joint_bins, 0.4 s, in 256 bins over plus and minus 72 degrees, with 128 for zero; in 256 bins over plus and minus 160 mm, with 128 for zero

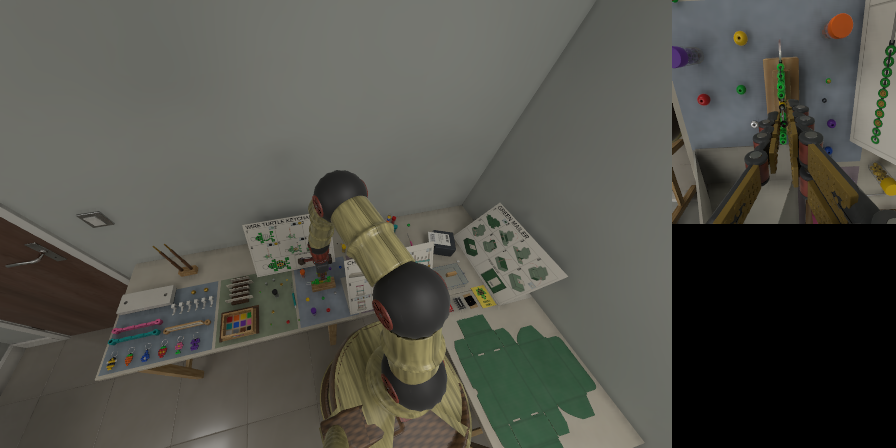R joints -9 24 50 90 -1 16 106, 502 74 118, 0 0 -100, 99 -12 0, 7. Torso joints 426. Base. Camera 50 168 1110, 58 -21 -79, -33 -94 0

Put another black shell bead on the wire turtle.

128 131 129 126 128 126 129 9 128 128 128 128
